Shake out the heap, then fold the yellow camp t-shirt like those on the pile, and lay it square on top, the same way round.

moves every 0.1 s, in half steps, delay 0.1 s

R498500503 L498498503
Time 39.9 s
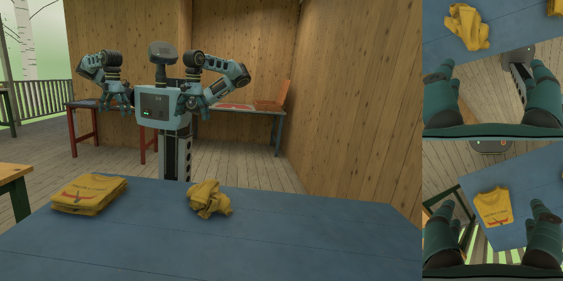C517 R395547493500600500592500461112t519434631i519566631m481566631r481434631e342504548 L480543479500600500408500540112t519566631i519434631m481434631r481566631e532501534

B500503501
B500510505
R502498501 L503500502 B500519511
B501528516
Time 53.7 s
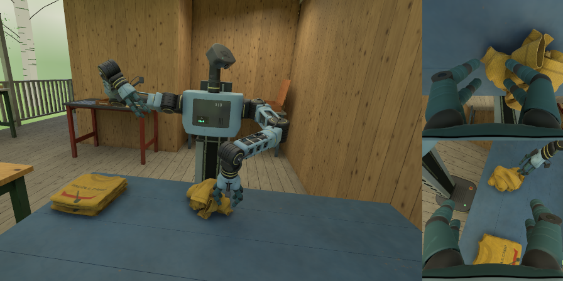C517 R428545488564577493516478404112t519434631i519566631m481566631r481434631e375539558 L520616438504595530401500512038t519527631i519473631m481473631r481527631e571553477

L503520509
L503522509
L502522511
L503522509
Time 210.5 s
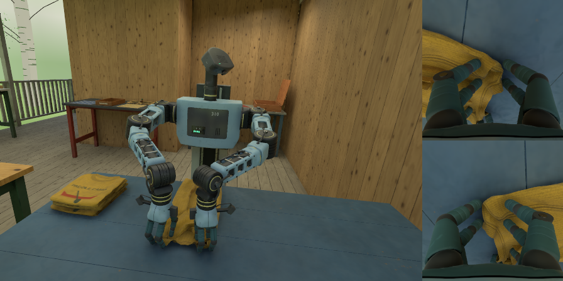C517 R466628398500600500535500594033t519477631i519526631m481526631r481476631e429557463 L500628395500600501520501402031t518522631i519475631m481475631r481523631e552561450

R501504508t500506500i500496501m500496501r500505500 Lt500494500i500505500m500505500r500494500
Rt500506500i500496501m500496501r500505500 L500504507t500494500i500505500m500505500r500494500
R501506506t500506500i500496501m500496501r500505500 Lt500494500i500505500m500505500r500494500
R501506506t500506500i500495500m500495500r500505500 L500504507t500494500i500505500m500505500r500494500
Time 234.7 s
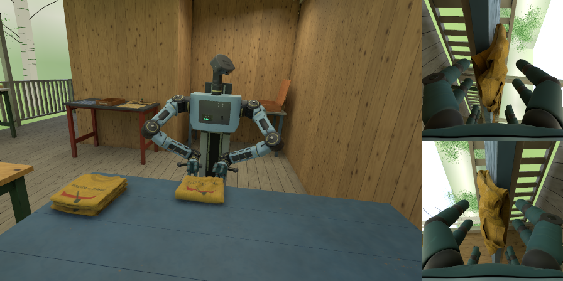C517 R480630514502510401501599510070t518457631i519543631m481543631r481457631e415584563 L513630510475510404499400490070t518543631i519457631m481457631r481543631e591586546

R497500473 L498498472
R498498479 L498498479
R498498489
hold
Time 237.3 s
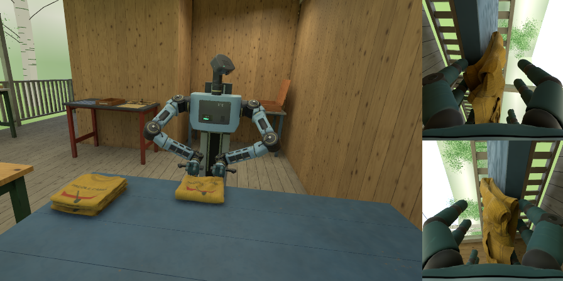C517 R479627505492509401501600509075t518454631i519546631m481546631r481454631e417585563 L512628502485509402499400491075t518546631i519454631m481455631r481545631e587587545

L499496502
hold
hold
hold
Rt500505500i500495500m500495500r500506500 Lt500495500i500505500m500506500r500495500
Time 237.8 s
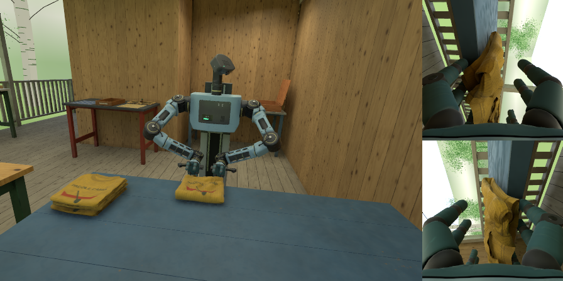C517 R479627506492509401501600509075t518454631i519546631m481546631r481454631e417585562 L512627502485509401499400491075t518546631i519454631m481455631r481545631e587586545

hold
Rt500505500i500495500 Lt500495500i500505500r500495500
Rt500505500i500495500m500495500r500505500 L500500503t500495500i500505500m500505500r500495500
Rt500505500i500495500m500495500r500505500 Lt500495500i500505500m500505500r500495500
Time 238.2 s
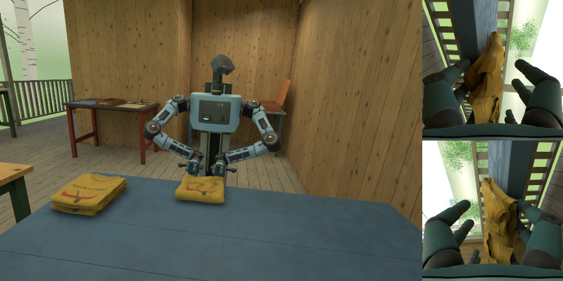C517 R479627506492509401501600509066t518459631i519541631m481542631r481460631e417585562 L512627502485509401499400491066t518541631i519459631m481460631r481541631e587586545

Rt500505500i500495500m500495500r500505500 Lt500495500i500505500m500505500r500495500
Rt500505500i500495500m500495500r500505500 Lt500495500i500505500m500505500r500495500
Rt500505500i500495500m500495500r500505500 Lt500495500i500505500m500505500r500495500
Rt500505500i500495500m500495500r500505500 Lt500495500i500505500m500505500r500495500
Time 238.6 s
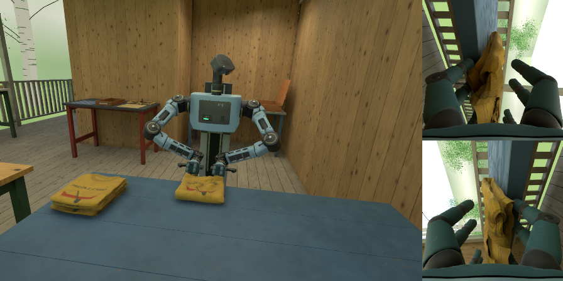C517 R479627506492509401501600509055t518465631i519536631m481536631r481465631e417585562 L512627502485509401499400491055t518535631i519464631m481465631r481536631e587587545

Rt500505500i500495500m500495500r500505500 Lt500495500i500505500m500505500r500495500
Rt500505500i500495500m500495500r500505500 Lt500495500i500505500m500505500r500495500
Rt500505500i500495500m500495500r500505500 Lt500495500i500505500m500505500r500495500
Rt500505500i500495500m500495500r500505500 Lt500495500i500505500m500505500r500495500
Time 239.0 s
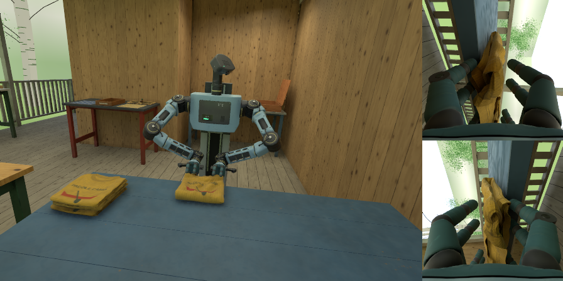C517 R479627506492509401501600509044t518471631i519531631m481531631r481470631e417585562 L512627502485509402499400491044t518529631i519469631m481470631r481530631e587587545

Rt500505500i500495500m500495500r500505500 Lt500495500i500505500m500505500r500495500
Rt500505500i500495500m500495500r500505500 Lt500495500i500505500m500505500r500495500
Rt500505500i500495500m500494500r500505500 Lt500495500i500505500m500505500r500495500
Rt500505500i500495500m500494500r500505500 Lt500495500i500505500m500505500r500495500
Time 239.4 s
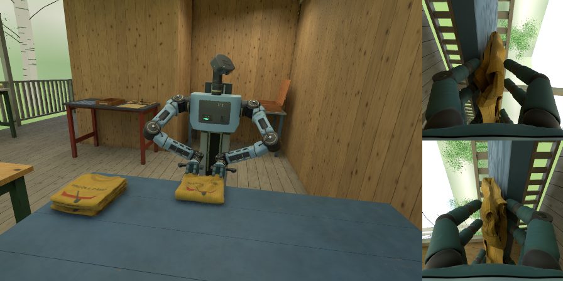C517 R479627506492509401501600509033t518477631i519526631m481526631r481476631e417585562 L512627502485509402499400491033t518523631i519475631m481475631r481525631e587587545

Rt500505500i500495500m500494500r500505500 Lt500495500i500505500m500505500r500495500
Rt500505500i500495500m500494500r500505500 Lt500495500i500505500m500505500r500495500
Rt500505500i500495500m500494500r500505500 Lt500495500i500505500m500505500r500495500
Rt500505500i500495500m500494500r500505500 Lt500495500i500505500m500505500r500495500
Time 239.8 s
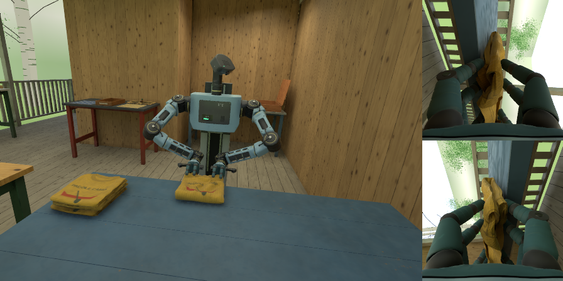C517 R479627506492509401501600509021t518483631i519520631m481519631r481481631e417585562 L512627502485509402499400491021t518517631i519480631m481480631r481520631e587587545

Rt500505500i500495500m500494500r500505500 Lt500495500i500505500m500505500r500495500
Rt500505500i500495500m500494500r500505500 Lt500495500i500505500m500505500r500495500
Rt500505500i500495500m500494500r500505500 Lt500495500i500505500m500505500r500495500
Rt500505500i500495500m500494500r500505500 Lt500495500i500505500m500505500r500494500
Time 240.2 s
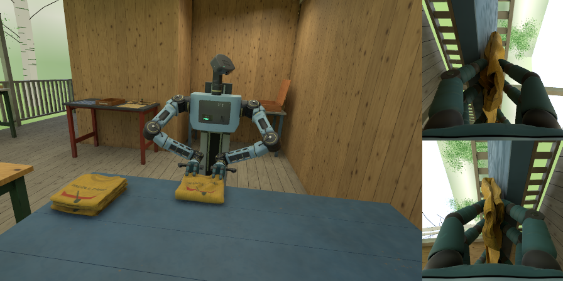C517 R479627506492509401501600509010t518488631i519515631m481514632r481486631e417585562 L512627502485509402499400491010t518512631i519485631m481485631r481515631e587587545

Rt500505500i500494500m500493499r500505500 Lt500495500i500506500m500506500r500494500
Rt500506500i500494500m500493499r500506500 Lt500495500i500506500m500506500r500493500
Rt500506499i500493499m500492498r500506499 Lt500494499i500507499m500507499r500492499
Rt500503499i500494499m500494499r500507499 Lt500493499i500508499m500508499r500491499
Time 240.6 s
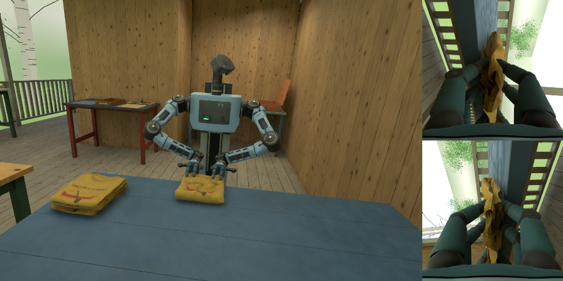C517 R479627506492509401501600509006t518492632i519513633m481511633r481488632e417585562 L512627502485509402499400491004t518508632i519488632m481487633r481512633e587587545

Rt500509496i500486494m500487494r500512495 Lt500497499i500504498m500504498r500490498
Rt500521489i500469482m500469482r500529483 Lt500486492i500522489m500522489r500477488
Rt500531479i500456466m500456465r500542467 Lt500474483i500539474m500539474r500461473
Rt501533475i500453460m500453459r500544461 Lt500466475i500548459m500548459r500453457
Rt501533476r500544462 Li500547460m500547460r500454458
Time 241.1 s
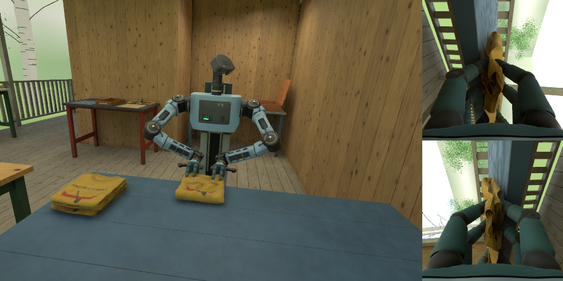C517 R479627506492509401501600509003t518493632i519512632m481510633r481491631e417585562 L512627502485509402499400491001t518507632i519489632m481489632r481509633e587587545

L499500502t500467476
R500500503i500454461
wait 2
L500500503
R500500503
hold
L499500502
R499500502
L499500504
hold
R500500503
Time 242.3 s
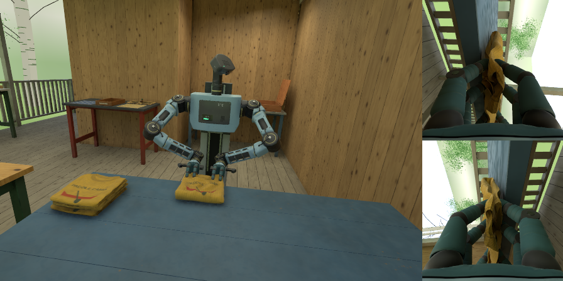C517 R479627506492509401501600509003t518493632i519512632m481510633r481491631e417585563 L512627502485509402499400491001t518507632i519489632m481489632r481509633e587587545

L499500502
R500500503
R500500503
L500500503
hold
R500500503 L500500503
hold
L499500502
hold
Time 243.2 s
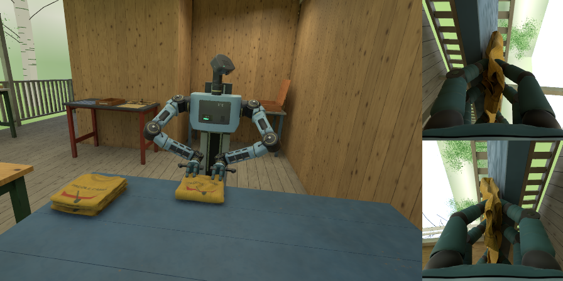C517 R479628506492509401501600509003t518493632i519512632m481510633r481491631e417585563 L512628502485509402499400491001t518507632i519489632m481489632r481509633e587587545

R500500503 L498500503
hold
L500500503
R499500502 L500500503
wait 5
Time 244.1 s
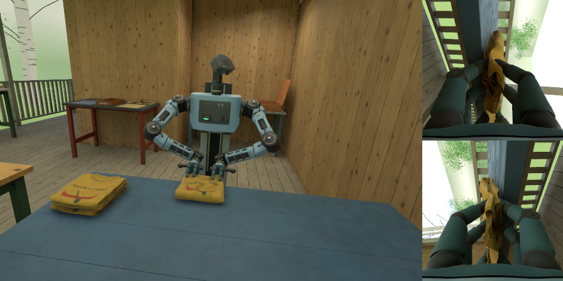C517 R479628506492509401501600509003t518493632i519512632m481510633r481491631e417585563 L512628503485509402499400491001t518507632i519489632m481489632r481509633e586587545

R502486501503500500500 L499486502503500500500
R500472500508500499500 L500472500508500499500
R500454500514500498500 L501454498514500498500e519466487
R500444497518500498500 L501442496518500498500
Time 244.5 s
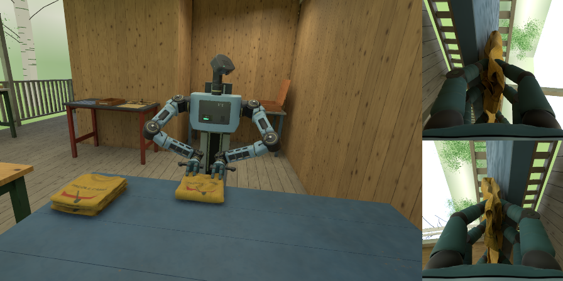C517 R479625506492512401501599512003t518493632i519512632m481510633r481491631e416584563 L512625502485512402498401488001t518507632i519489632m481489632r481509633e587586545

R499438494524500497500 L499436492523500499500
R498436489527500497500e473450493 L498436489526500498500
R499438484528498495500e476448493 L499438484528502498500r500454459
R499440480529498496500 L498442482529502496500
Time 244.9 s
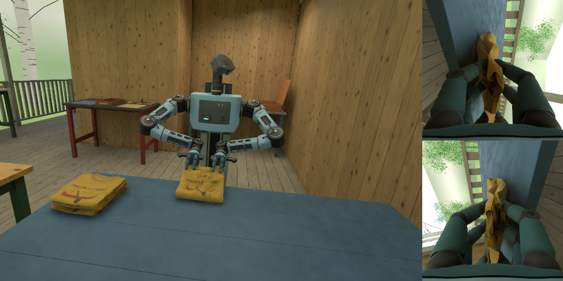C517 R479615504493527404503596527003t518493631i519512632m481510633r481491631e411577562 L512615501485527405497404473001t518506631i519489632m481489632r481509633e591579542

R497444476529498496500r500543463 L497444476529502496500
R497444473529498496500 L497444473528502498500
R496444471529498496500 L496444471530502499500
R496444468529500496500 L496444468530502499500
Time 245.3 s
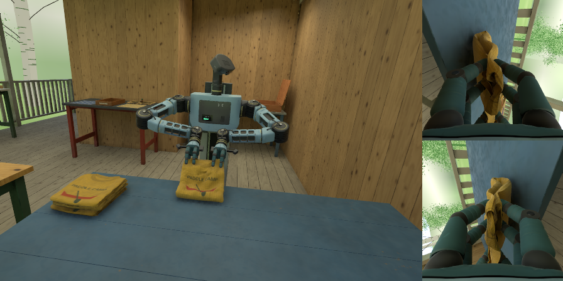C517 R479605500495545411505590544003t518493631i519512632m481511633r481492631e408568561 L511605496485544412495410456001t518506631i519489632m481488632r481509633e594571540

R495446465529500496500 L496444463531502497500m500547460
R496446463529498496500 L497446462529500496500
R494446459528498495500 L497446459528500498500
R496446456529498493500 L495446458528500498500
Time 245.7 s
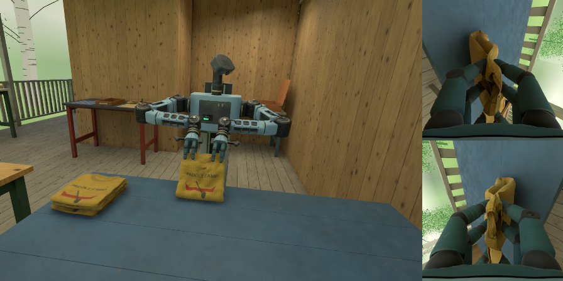C517 R478596493496560420506580560002t518494631i519512632m481511633r481492631e407560560 L510596489486560422493420440001t518506631i519489632m481488633r481508632e595563539

R495446455529500493500 L494446457530502499500
R495446458529500496500 L494446457530502499500
R495444462528498495500 L496444461527502499500t500468477
R497442466527498497500 L497442466526502498500
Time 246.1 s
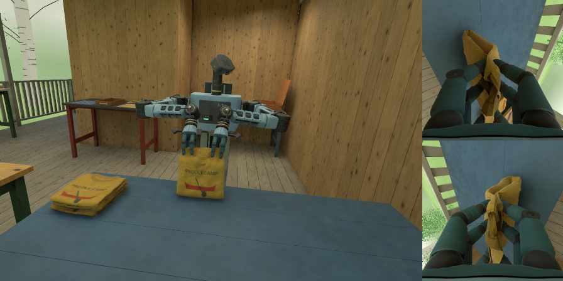C517 R477587485499574433508567574002t518494631i519513633m481511633r481492631e409554557 L509587481486574434491433426001t518506631i519489632m481487633r481508632e591557536

R496440471522500496500i500453460 L496440471523500499500
R497440473521500498500 L497438473521500498500
R497438476519500497500 L497438476518500498500r500456461
R497436476518500498500 L498438479518500498500
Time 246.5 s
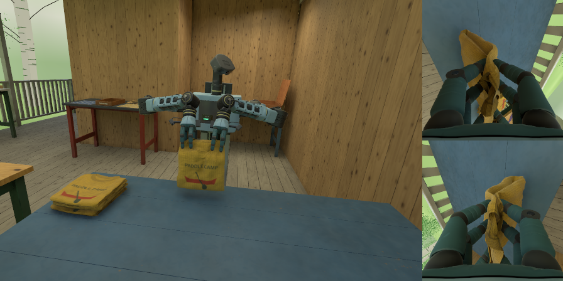C517 R476576479501583444509555583002t518494631i519513633m481511633r481493630e414548554 L509576476487583446490445417000t518506631i519489632m481487633r481507632e585551534

R498434479518500498500 L498434479518500498500
R498434482518500498500 L498434482518500498500
R498438486517500497500t500531478 L499438484517500497500
R498444489514500498500 L500446490514500498500
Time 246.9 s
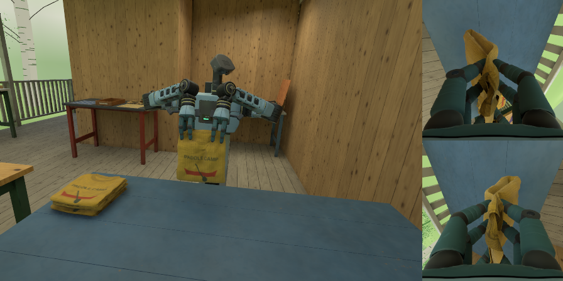C517 R476565475502589455510545589002t518494631i519513633m481512633r481493630e421542551 L508565472488589457489455411000t518505631i519489632m481487633r481507631e578544532

R499458494511500498500 L500456493511500498500
R500468497507500500500 L500468497507500500500
R500482500504502501500 L500482500
hold
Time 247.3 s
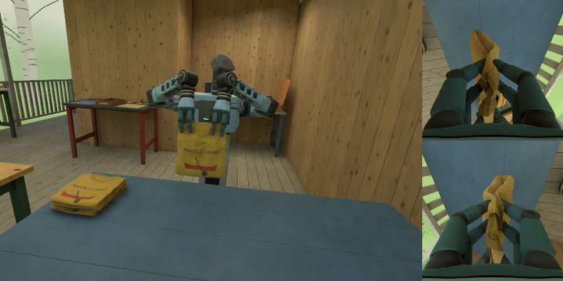C517 R475558474503592461510538592002t518494631i519513633m481512633r481493630e427537549 L508558470488592463489462408000t518505631i519489632m481487633r481507631e571538532

Rr500541465 L500496503500498500500
hold
hold
hold
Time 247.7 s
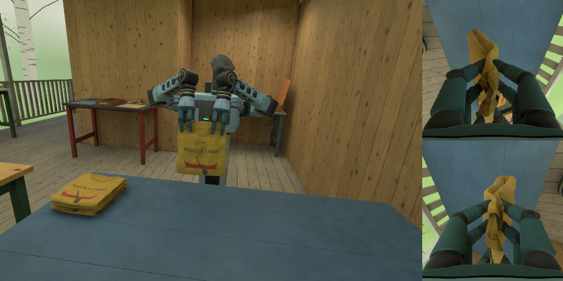C517 R475557474503592462511538592002t518494631i519513633m481512633r481493630e429536549 L508557470488592463489462408000t518505631i519489632m481487633r481507631e570538533

hold
hold
hold
hold
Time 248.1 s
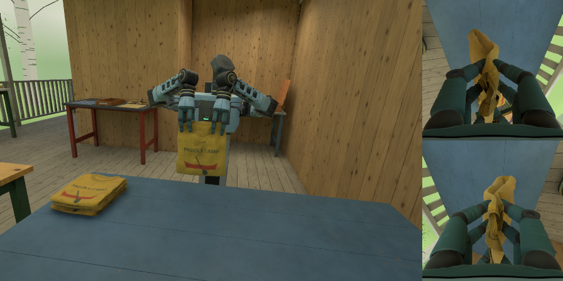C517 R475557474503592462511538592002t518494631i519513633m481512633r481493630e428536549 L508557470488592463490462408000t518505631i519489632m481487633r481507631e570538533

hold
hold
hold
hold
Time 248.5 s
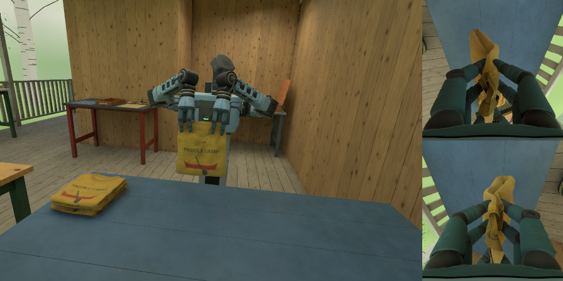C517 R475558474503592462511538592002t518494631i519513633m481512633r481493630e428536549 L508557470488592463490462408000t518505631i519489632m481487633r481507631e570538533

hold
hold
hold
hold
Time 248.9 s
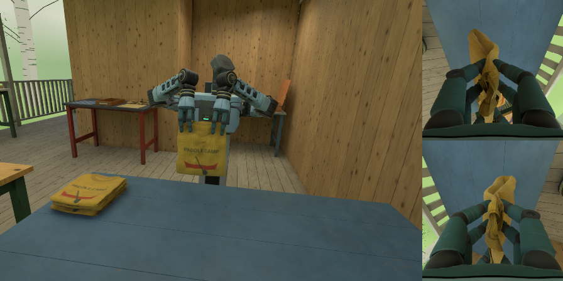C517 R475558474503592462511538592002t518494631i519513633m481512633r481493630e428536549 L508557470488592463490462408000t518505631i519489632m481487633r481507631e570538533

hold
hold
hold
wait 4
B501499500
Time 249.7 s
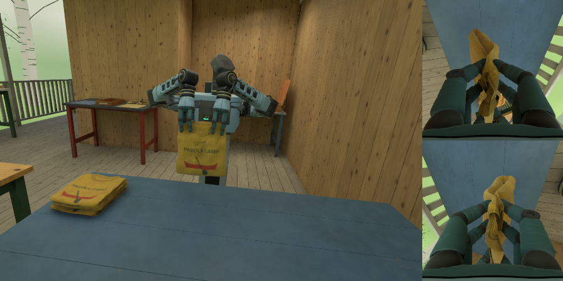C517 R475558474503592462511538592002t518494631i519513633m481512633r481493630e428536549 L508557470488592463490462408001t518505631i519489632m481487633r481507631e570538533

B503494500
B506487500
L494500501501500498500 B510478500
R492500501 B513471500
